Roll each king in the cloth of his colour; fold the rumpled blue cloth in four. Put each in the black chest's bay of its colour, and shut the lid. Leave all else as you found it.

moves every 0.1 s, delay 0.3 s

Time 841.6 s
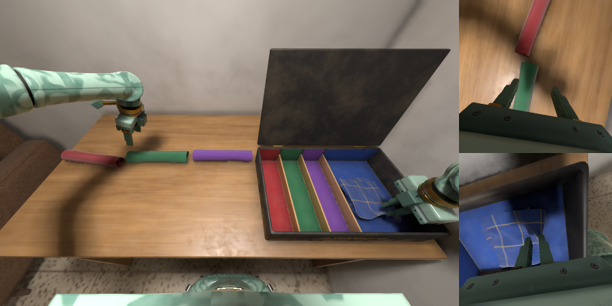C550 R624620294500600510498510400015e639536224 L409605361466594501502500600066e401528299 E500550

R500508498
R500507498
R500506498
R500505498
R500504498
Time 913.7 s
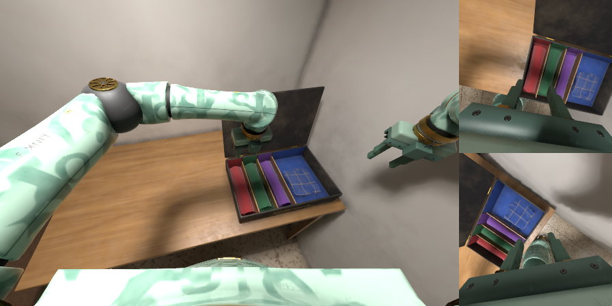C550 R616593323500598518586509450050e639543244 L516606340496598518597500523049e450540313 E500550

hold
B500500502
B503502513
B506505531
B509507548
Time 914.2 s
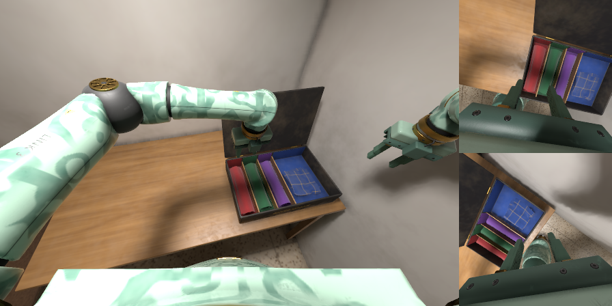C550 R616593323500599517586509450050e639543244 L516606340496599517597500523049e450539313 E500550

B510508557
B510508557
B508507547
B506505530
hold
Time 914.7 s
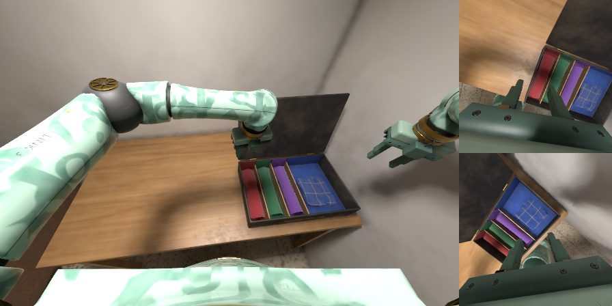C550 R616593323500599517586509450050e639543244 L516606340496598517597500523049e450539313 E500550

hold
hold
hold
hold
hold
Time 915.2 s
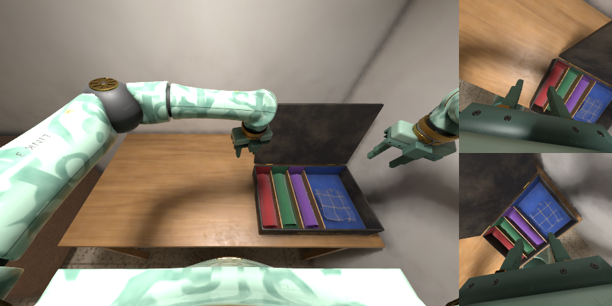C550 R616593323500599517586509450050e639543244 L516606340496599517597500523049e450539313 E500550

hold
hold
R496489507500507501497 L490500496
R492478515499513502500 L480501493
R489474520499516502497 L474501492
